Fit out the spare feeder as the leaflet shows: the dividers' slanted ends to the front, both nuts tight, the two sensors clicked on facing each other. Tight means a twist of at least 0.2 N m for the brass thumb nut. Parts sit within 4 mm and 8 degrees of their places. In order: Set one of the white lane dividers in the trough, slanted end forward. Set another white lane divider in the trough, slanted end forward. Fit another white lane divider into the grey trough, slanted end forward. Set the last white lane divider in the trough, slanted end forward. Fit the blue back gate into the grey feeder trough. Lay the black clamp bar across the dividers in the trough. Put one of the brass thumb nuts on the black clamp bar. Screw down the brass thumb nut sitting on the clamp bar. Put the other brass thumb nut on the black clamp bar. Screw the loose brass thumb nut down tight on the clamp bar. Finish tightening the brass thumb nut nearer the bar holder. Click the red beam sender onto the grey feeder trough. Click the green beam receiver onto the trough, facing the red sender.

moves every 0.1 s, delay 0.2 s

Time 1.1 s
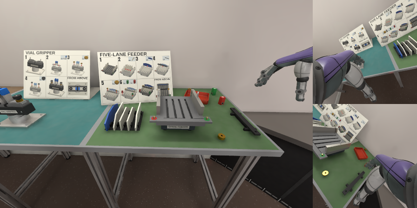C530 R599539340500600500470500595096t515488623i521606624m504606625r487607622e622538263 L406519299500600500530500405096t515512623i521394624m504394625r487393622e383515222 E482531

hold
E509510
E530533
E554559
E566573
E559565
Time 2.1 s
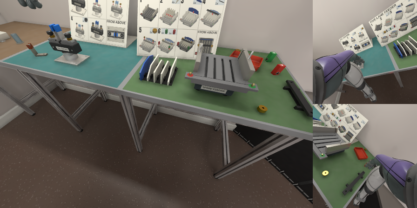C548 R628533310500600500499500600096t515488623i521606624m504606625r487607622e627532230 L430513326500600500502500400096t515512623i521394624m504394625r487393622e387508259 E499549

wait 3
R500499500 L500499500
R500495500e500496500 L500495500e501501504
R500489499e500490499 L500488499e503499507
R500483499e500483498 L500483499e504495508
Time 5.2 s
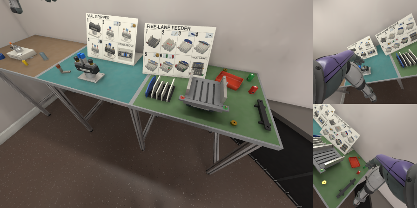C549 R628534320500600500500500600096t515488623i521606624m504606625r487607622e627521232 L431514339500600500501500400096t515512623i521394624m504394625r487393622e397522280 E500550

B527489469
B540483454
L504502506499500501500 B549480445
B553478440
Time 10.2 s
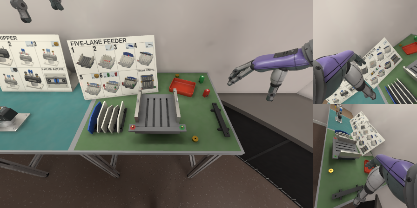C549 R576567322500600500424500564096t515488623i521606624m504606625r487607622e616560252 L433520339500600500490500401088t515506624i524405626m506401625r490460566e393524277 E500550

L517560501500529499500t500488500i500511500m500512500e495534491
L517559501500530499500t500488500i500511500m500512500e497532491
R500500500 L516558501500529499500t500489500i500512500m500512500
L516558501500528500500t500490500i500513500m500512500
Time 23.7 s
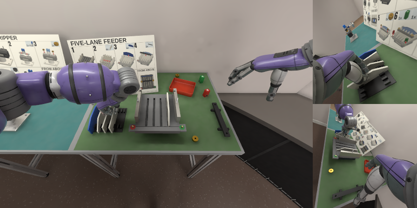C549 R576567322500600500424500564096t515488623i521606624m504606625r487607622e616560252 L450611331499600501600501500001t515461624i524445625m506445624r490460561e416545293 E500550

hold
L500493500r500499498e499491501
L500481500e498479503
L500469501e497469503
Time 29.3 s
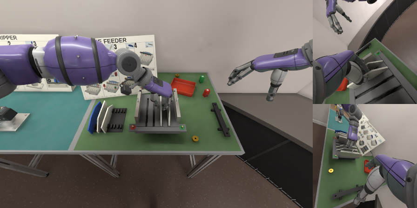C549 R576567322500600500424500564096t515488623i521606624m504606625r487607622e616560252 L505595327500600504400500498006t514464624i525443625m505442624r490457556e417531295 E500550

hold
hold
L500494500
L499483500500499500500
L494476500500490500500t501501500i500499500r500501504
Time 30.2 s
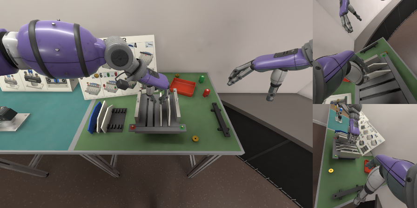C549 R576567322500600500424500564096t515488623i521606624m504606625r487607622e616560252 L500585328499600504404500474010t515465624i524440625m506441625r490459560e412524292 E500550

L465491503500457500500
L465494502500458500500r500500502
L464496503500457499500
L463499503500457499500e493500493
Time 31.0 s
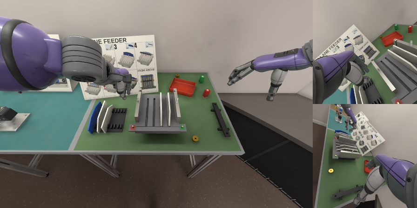C549 R576567322500600500424500564096t515488623i521606624m504606625r487607622e616560252 L469580330499600501497501400011t515466624i524440625m506440626r490460566e398517280 E500550

L466514502499458500500e508506508
L468519502500457500500e510506510
L471523501500457501500
L476527501499457501500
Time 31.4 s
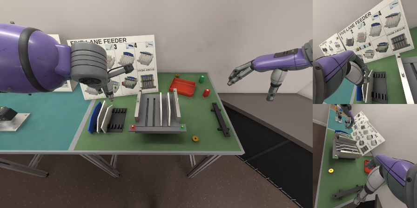C549 R576567322500600500424500564096t515488623i521606624m504606625r487607622e616560252 L454585331500600500557500418011t515466624i524440625m506440626r490460566e399520282 E500550

L481532501499457500500
L487534500499459500500e519522515
L493531500500464501500
L497523500500473501500
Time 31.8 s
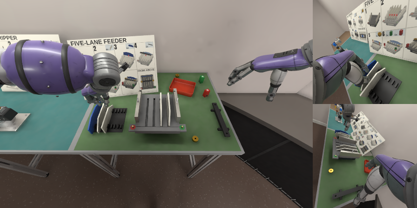C549 R576567322500600500424500564096t515488623i521606624m504606625r487607622e616560252 L444597331500600500595500469011t515466624i524440625m506440626r490460566e404527287 E500550

L499512499500487500500
hold
hold
hold
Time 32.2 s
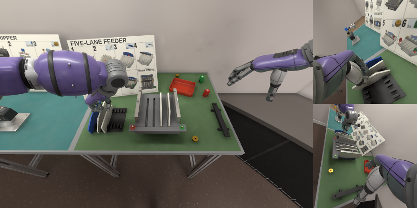C549 R576567322500600500424500564096t515488623i521606624m504606625r487607622e616560252 L442605331500600500600500500011t515466624i524440625m506440626r490460566e410534291 E500550

L501509500
L501518500
L501519500
L500513501
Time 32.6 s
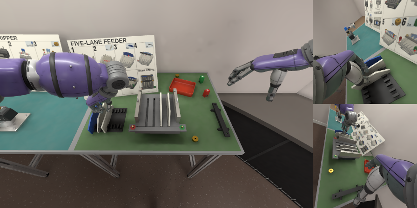C549 R576567322500600500424500564096t515488623i521606624m504606625r487607622e616560252 L443608331500600500600500500011t515466624i524440625m506440626r490460566e410535291 E500550

L500506500
L500504500t500497500i500503500m500502500
Lt500495500i500505500m500504501
Lt500495500i500505500
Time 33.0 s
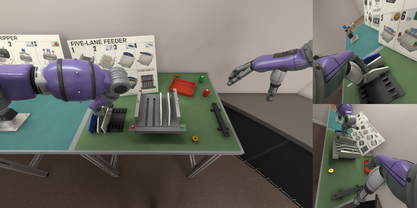C549 R576567323500600500424500564096t515488623i521606624m504606625r487607622e616560252 L443611331499600500600501500011t515466624i524440625m506441625r490460566e411538292 E500550

Li500505500m500500501
Lt500501500i500505500m500498500
Lt501491497i499504498m500504498r500500499
Lt502483494i498507497m499508497r500500497
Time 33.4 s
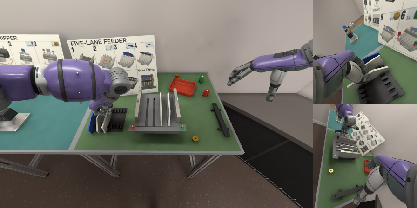C549 R576567322500600500424500564096t515488623i521606624m504606625r487607622e616560252 L443612331500600500600500500004t515464625i524445626m506444626r490460566e412538292 E500550

Lt503476490i497509495m499511495
L500500500t503478491r500500497
Li498510495r500500497
hold
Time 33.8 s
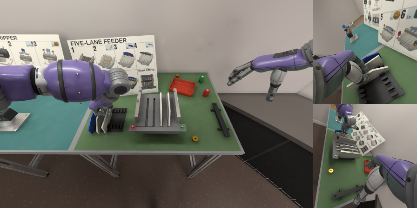C549 R576567322500600500424500564096t515488623i521606624m504606625r487607622e616560252 L443612331500600500600500500001t515461624i523446625m506446625r490460563e411538292 E500550

Lr500500497
hold
Lt502480492r500499497
hold
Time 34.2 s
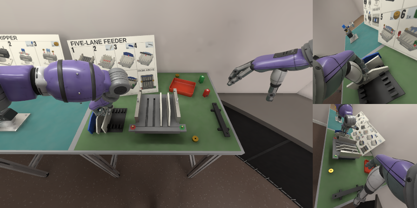C549 R576567322500600500424500564096t515488623i521606624m504606625r487607622e616560252 L443612331500600500600500500001t515461624i524446625m506446625r490460560e411538292 E500550

hold
Lr500499498
hold
L500498500
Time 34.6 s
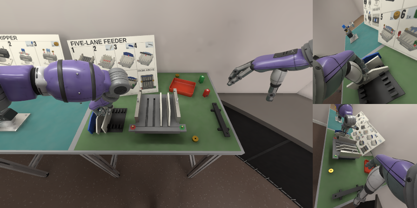C549 R576567322500600500424500564096t515488623i521606624m504606625r487607622e616560252 L443612331500600500600500500001t515461624i524446625m506446625r490459558e411538292 E500550

L500488500
L501477500500503500500e497485500
L505469500500514500500
L509464499499525500500
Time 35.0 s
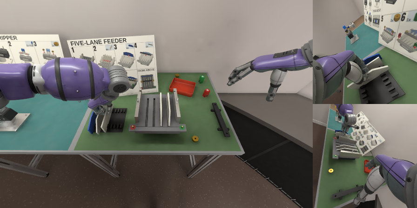C549 R576567322500600500424500564096t515488623i521606624m504606625r487607622e616560252 L443610331500600500600500500001t515461624i524446625m506446625r490458556e411537291 E500550

L515462499499533500500
L519460499499539501500e488473491
L521462499499541501500e487474489
L522461499499542500500e486475486
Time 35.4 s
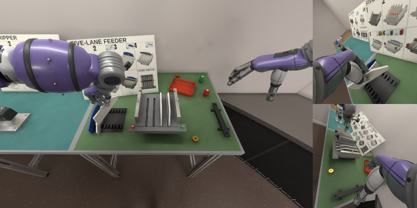C549 R576567322500600500423500564096t515488623i521606624m504606625r487607622e616560252 L448593331500600499592500460001t515461624i524446625m506446625r490458556e407528289 E500550

L523462499499542500500e487478485
L524463499499541501500e486482485
L525464499499541501500e488486486
L526464498499542500500e489487485
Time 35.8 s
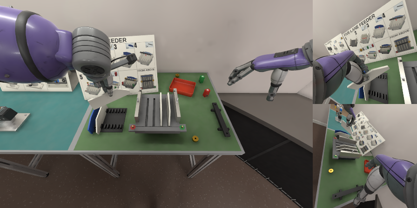C549 R576567322500600500424500564096t515488623i521606624m504606625r487607622e616560252 L458576331498600499550500413001t515461624i524446625m506446625r490458556e402517284 E500550

L527465498500541500500e491487487
L529467498500542500500
L532469499500542500500
L534473499500541500500
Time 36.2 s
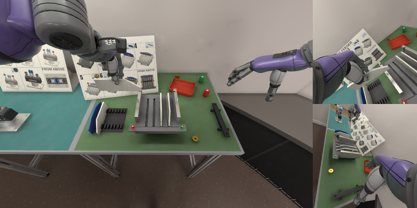C549 R576567322500600500424500564096t515488623i521606624m504606625r487607622e616560252 L469561330496600501488500401001t515461624i524446625m506446625r490458556e398511278 E500550

L537482498499542500500m500511494r500499500
L538494498499541500500e515502515
L535512499500541500500
L529527499500542500500
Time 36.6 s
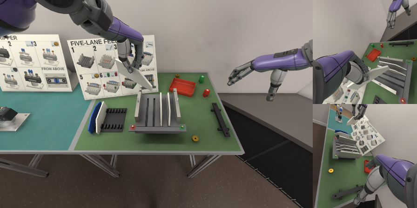C549 R576567322500600500424500564096t515488623i521606624m504606625r487607622e616560252 L484551329496600503432499427001t515461624i524446625m507446625r490457556e400509280 E500550

L519537500500541499500
L513544500500539499500
L508549500500527499500e511532511
R500500500 L505552499500516500500e508527507
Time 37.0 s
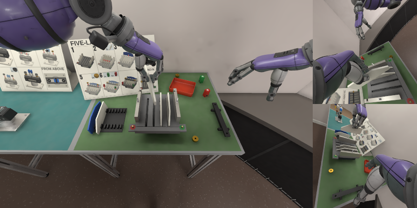C549 R576567322500600500424500564096t515488623i521606624m504606625r487607622e616560252 L496563329498600506402499480001t515461624i524446625m508446625r490457556e407518288 E500550

L502546499501507500500e504523503
L501536499e502518501
L500518500
L500506500
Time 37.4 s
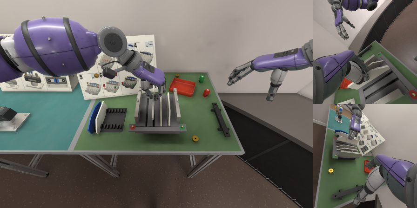C549 R576567322500600500424500564096t515488623i521606624m504606625r487607622e616560252 L498583328500600506400500502001t515461624i524446625m508446625r490457556e410530292 E500550

hold
hold
L500506499503499500500
L500512497506497500500
L500512497
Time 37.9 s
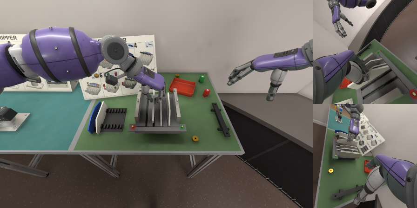C549 R576567322500600500424500564096t515488623i521606624m504606625r487607622e616560252 L498587329500600507400500501001t515461624i524446625m508446625r490457556e410533292 E500550

L500509499
L500507500501500500500
L500507500t503480492i498509497m497511494
L500505498
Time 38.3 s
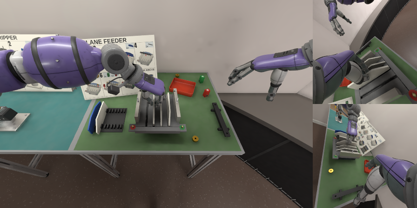C549 R576567322500600500424500564096t515488623i521606624m504606625r487607622e616560252 L498591328500599512400500499001t515461624i524446625m508446625r490457556e409534291 E500550

L500502497
L500502498498500500500
L500504501496500500500
L500505503496500500500
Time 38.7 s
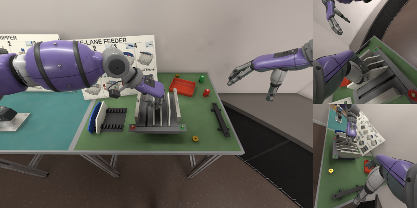C549 R576567322500600500424500564096t515488623i521606624m504606625r487607622e616560252 L498593327500599513400500499001t515461624i524446625m505446625r490457556e409535290 E500550

L500504502496500500500
L500503501
hold
hold
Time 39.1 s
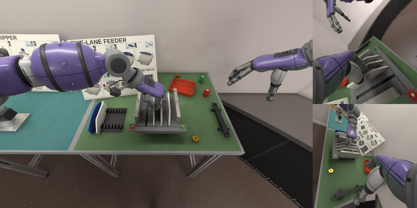C549 R576567322500600500424500564096t515488623i521606624m504606625r487607622e616560252 L498595328500600507400500499001t515461624i524446625m505446625r490457556e410537291 E500550

hold
Lt502490497i499505498m500506497
Lt501500500i500501500m500501500
Lt500501500i500499500m500499500
Lt500501500i500498500m500498500
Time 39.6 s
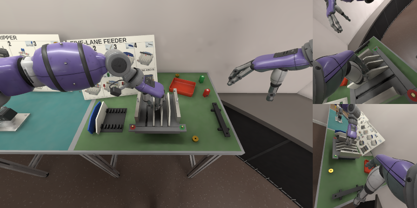C549 R576567322500600500424500564096t515488623i521606624m504606625r487607622e616560252 L498596328500600506400500499001t515462624i524446625m505446625r490457556e410537291 E500550

Lt500501500i500497500m500497500
Lt500502500i500497500m500497500
hold
Lm500497500
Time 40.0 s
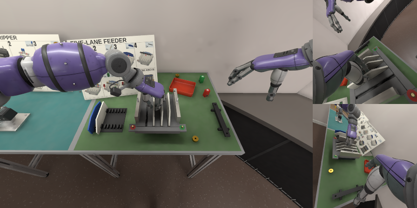C549 R576567322500600500424500564096t515488623i521606624m504606625r487607622e616560252 L498596328500600506400500499006t514464625i524443625m505444625r490457556e410537291 E500550

Lt501500499
hold
Lm499497501
hold
L500494500m499496501
L500483500e500489501
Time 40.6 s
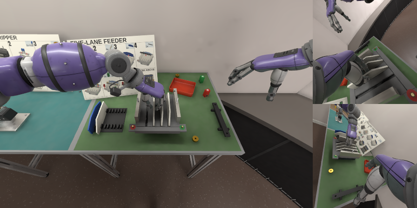C549 R576567322500600500424500564096t515488623i521606624m504606625r487607622e616560252 L498596328500600506400500499008t515465624i524442625m504443624r490457556e410537291 E500550

L496473501i500498500m501499501r500501501e497484499
L489467503t500501501m502501500r500501505e493484496
L476469506499500500500m502501500r500503507e486488491
L460478510498500500500i499500500r500502507e479494485
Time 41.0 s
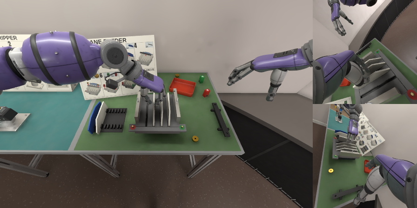C549 R576567323500600500424500564096t515488623i521606624m504606625r487607622e616560252 L496587328500600506400500499010t515465624i524441625m504439625r490457557e409534291 E500550

L450491512r500501505e477500482
L445502514498500500500r500500503e477504480
L446511513e482507483
L447515513r500500501e485508485
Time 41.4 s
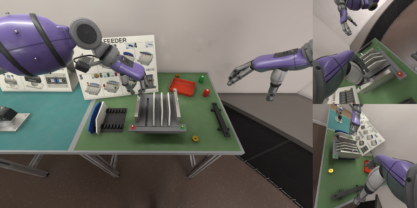C549 R576567322500600500424500564096t515488623i521606624m504606625r487607622e616560252 L478579332500600505400500499011t515466625i524440625m506440625r490460565e401530285 E500550

L448520512498500501500e489509488
L450523512e493509491
L452527512499500500500e496510495
L454532511499500500500
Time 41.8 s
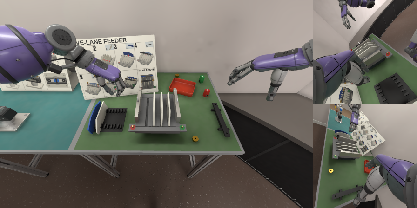C549 R576567322500600500424500564096t515488623i521606624m504606625r487607622e616560252 L455587338500600502400500499011t515466625i523440625m506440625r490460566e394534278 E500550

L463534509
L475531506499500501500
L487523503
L495512501
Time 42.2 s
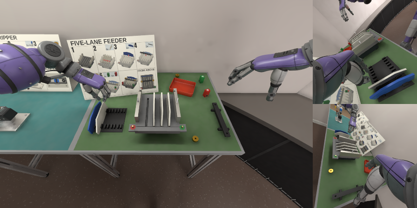C549 R576567322500600500424500564096t515488623i521606624m504606625r487607622e616560252 L437600342501600501400501499011t515466625i523440625m506440625r490460566e393539276 E500550

L499502501
hold
hold
L499507497
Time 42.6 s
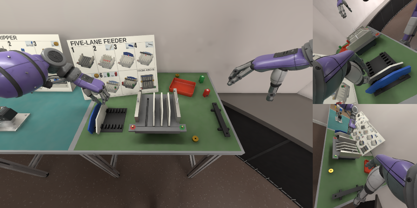C549 R576567322500600500424500564096t515488623i521606624m504606625r487607622e616560252 L435605342500600500400500499011t515466625i523440625m506440625r490460566e394542277 E500550

L497513495
L497515496
L499513499
L500511500
